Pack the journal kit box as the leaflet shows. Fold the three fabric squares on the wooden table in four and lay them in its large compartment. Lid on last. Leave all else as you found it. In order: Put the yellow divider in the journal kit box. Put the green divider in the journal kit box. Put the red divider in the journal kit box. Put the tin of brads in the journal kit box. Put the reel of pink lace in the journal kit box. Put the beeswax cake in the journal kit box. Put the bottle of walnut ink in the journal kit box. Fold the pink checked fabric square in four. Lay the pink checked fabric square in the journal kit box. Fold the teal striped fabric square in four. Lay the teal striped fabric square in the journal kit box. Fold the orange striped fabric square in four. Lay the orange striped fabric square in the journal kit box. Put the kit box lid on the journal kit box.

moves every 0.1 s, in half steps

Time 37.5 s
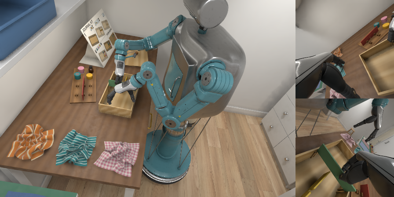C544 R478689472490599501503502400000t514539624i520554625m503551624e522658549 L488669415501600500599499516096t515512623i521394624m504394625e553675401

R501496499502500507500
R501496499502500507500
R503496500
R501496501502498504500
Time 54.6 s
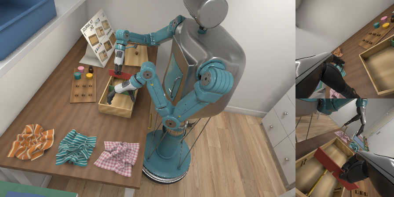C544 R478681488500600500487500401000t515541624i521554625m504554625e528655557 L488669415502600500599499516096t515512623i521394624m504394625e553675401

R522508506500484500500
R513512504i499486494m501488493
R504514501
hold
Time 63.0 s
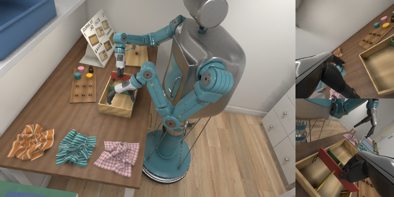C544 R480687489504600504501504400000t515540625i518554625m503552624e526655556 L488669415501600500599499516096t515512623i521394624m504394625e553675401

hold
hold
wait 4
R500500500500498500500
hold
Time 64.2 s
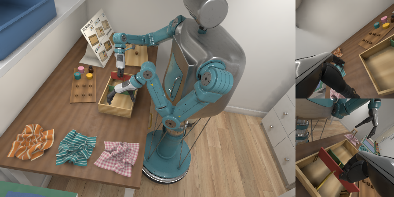C544 R480687489504600506504506400000t514540625i518554625m503552624e525655556 L488669415501600500599499516096t515512623i521394624m504394625e553675401

hold
Rt499523490
hold
R500502500
R500506500
R500506500
R499506501
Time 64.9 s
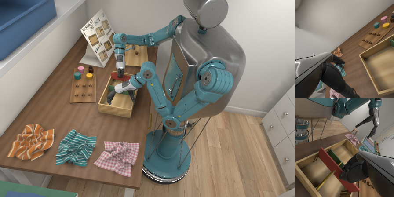C544 R480688489504600506504506400000t514540625i518554625m503552624e526655556 L488669415501600500599499516096t515512623i521394624m504394625e553675401

R499506501500500497500
R500506500
R499506499
R499506499
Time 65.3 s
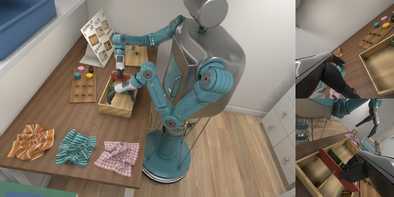C544 R480689489505600506504505400000t514540625i518554625m503552624e526655555 L488669415501600500599499516096t515512623i521394624m504394625e553675401

R500506500
R500506500
R500504500
hold
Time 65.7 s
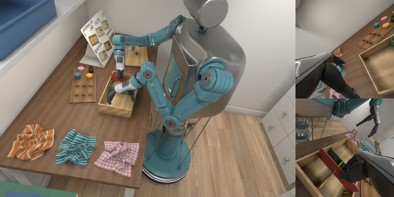C544 R480691489505600506504505400000t514540625i518554625m503552624e526656555 L488669415501600500599499516096t515512623i521394624m504394625e553675401

hold
hold
Rt498523490
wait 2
R500502500
R500504500
R500506500
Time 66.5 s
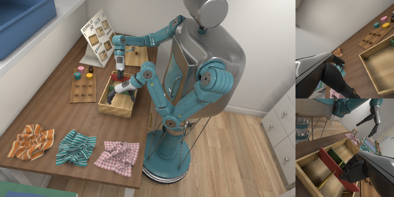C544 R480691489505600506504505400000t514540625i518554625m503552624e526656555 L488669415501600500599499516096t515512623i521394624m504394625e553675401

R500508500
R500510500
R500512500
R500512500
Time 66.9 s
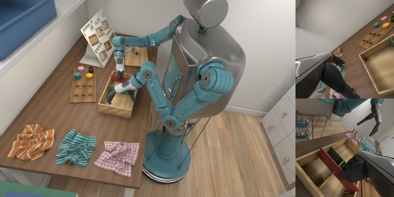C544 R480693489505600506504505400000t514540625i518554625m503552624e527656555 L488669415501600500599499516096t515512623i521394624m504394625e553675401

R500510500
R500510500
R500510500
R500510500
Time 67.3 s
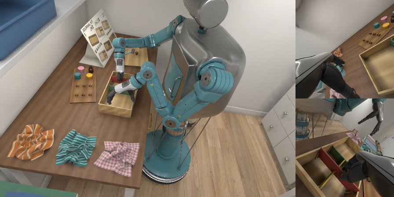C544 R480695489505600506504505400000t514540625i518554625m503552624e527657555 L488669415501600500599499516096t515512623i521394624m504394625e553675401

R500510500
R500510500
R500510500t498523490m502491496
R500510500501498499500
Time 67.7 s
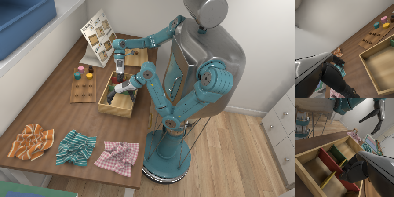C544 R480697489505600506504505400000t514540625i518554625m503552625e528657555 L488669415501600500599499516096t515512623i521394624m504394625e553675401

R500510500
R499510501
R499512501
R500510500
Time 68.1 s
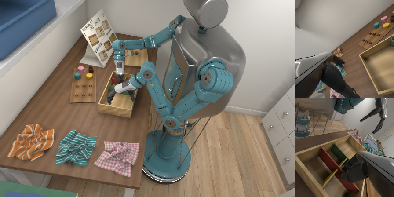C544 R480700489506600506505506400000t514540625i518554625m504552625e528658554 L488669415501600500599499516096t515512623i521394624m504394625e553675401

R500510500
R500510500499500499500
R500508500
hold
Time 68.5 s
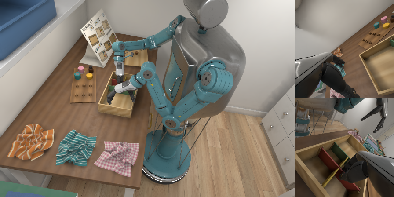C544 R480701489506600505505505400000t514540625i518554625m504552625e528658554 L488669415501600500599499516096t515512623i521394624m504394625e553675401

hold
hold
hold
R500500500
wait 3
Rt498514494i501490496m500495497
R500504500t500502499i500498499m500499499
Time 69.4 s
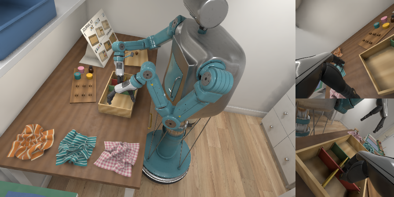C544 R480701489506600506505505400000t514540625i519554625m504552625e528658554 L488669415501600500599499516096t515512623i521394624m504394625e553675401

Rt500499500i500501500m500501500
Rt500499500i499502500m500502500
Rt500499500i500502500m500502500
R500502500t500498500i500503500m500503500
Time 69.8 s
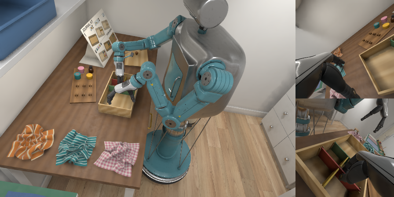C544 R480702489506600506505505400003t514537625i518557625m504555625e528658554 L488669415501600500599499516096t515512623i521394624m504394625e553675401

Rt500492499i500508500m500507500
Rt501493499i501507500m500507500
Rt501495500i502504501
Rt501499500i502500501m500502501
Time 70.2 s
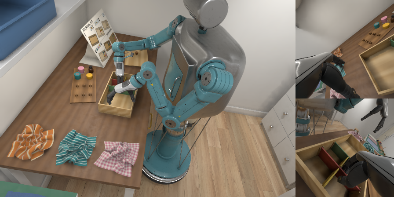C544 R480702489506600506505505400017t515531624i520564625m504562625e528659554 L488669415501600500599499516096t515512623i521394624m504394625e553675401

Ri502499500
hold
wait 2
R500492500
R500484500
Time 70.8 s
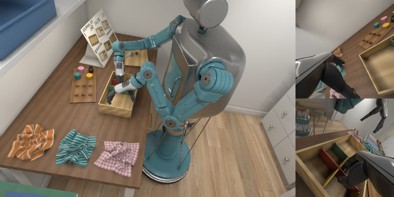C544 R480701489506600506505505400016t515531624i521563625m504562626e528658554 L488669415501600500599499516096t515512623i521394624m504394625e553675401

R500468500
R497456500t500497500i500503500m500503500
R490450502500504500500t500492500i500508500m500509500
R482454502500510500500t500486500i500513500m500514500
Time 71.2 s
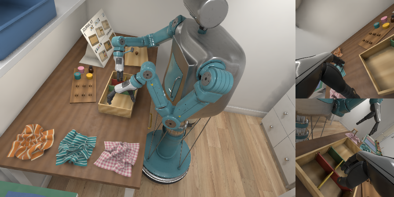C544 R479691489506600505503505400026t515526624i521568625m504568626e526656555 L488669415501600500599499516096t515512623i521394624m504394625e553675401

R466470505501520501500t500484500i500516500m500516500
R454488507500528503500i500511500
R446496505499532501500
R445500507499532501500
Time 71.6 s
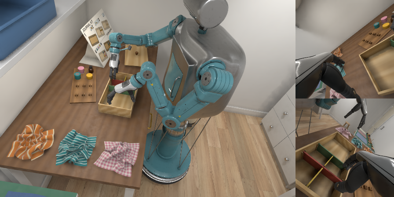C544 R469689491506600504482505402053t515513624i521581625m504581626e523655554 L488669415501600500599499516096t515512623i521394624m504394625e553675401

R445500507500530503500
R445500507502530504500
R445500507499532504500
R445500507499532504500
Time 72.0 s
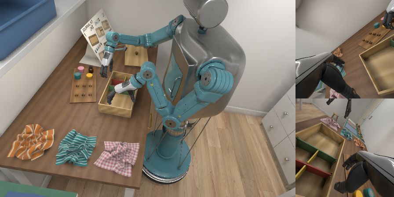C544 R457689492505600502460504408053t515513624i521581625m504581626e520655551 L488669415501600500599499516096t515512623i521394624m504394625e553675401

R445500507500532503500
R446500505500532503500
R445500507500532503500
R445500507500530503500
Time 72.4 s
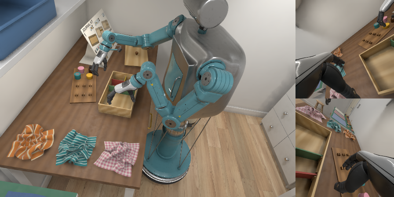C544 R445689494504600501440504420053t515513624i521581625m504581626e517655547 L488669415501600500599499516096t515512623i521394624m504394625e553675401

R444498506500530503500
R446500505502532504500
R446500505502532504500
R445500507500532503500
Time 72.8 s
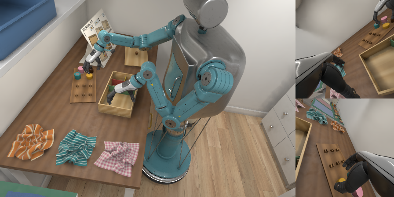C544 R433689495503600501423503436053t515513624i521581625m504581626e513655542 L488669415501600500599499516096t515512623i521394624m504394625e553675401

R445498507499532504500
R446500505499530504500
R445500507500530503500
R444502506502530504500
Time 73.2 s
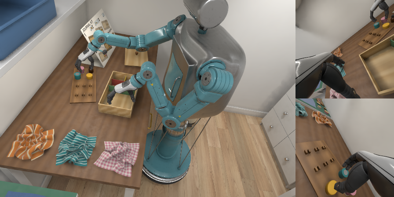C544 R421689497501600500410501456053t515513624i521581625m504581626e508653536 L488669415501600500599499516096t515512623i521394624m504394625e553675401

R445512504502526504500
R446522505500518503500
R452528505
R459530503
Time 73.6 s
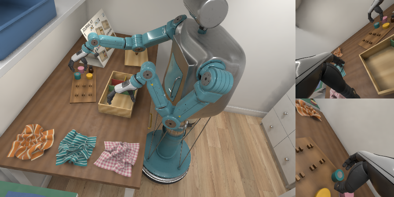C544 R410693498500600500406500466054t515513624i521581625m504581626e502650529 L488669415501600500599499516096t515512623i521394624m504394625e553675401

R472524501
R483514501
R492506500
hold
